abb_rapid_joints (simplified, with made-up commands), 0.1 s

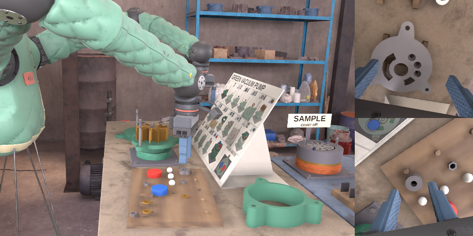R joints -50 120 39 120 99 -68 -109, 650 -366 64, 0 0 -100, -35 -94 0, 43. L joints 113 35 -116 104 -75 74 153, 767 116 121, 0 0 -100, 100 1 0, 102. Torso joints 546. Camera 508 -1324 389, 12 97 -22, 99 -11 3
T_ROB_R: MoveAbsJ [-50.2,120.4,39.1,120.3,99.1,-67.6,-109.4], v10, fine, tool0;
T_ROB_R: g_MoveTo 42.6;
T_ROB_L: MoveAbsJ [113.0,35.3,-115.8,104.0,-74.7,74.4,152.8], v10, fine, tool0;
T_ROB_L: g_MoveTo 102.0;
Set_torso [546.2];

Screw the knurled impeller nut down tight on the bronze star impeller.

T_ROB_R: MoveAbsJ [-50.9,120.6,38.5,120.3,98.2,-66.5,-109.0], v150, fine, tool0;
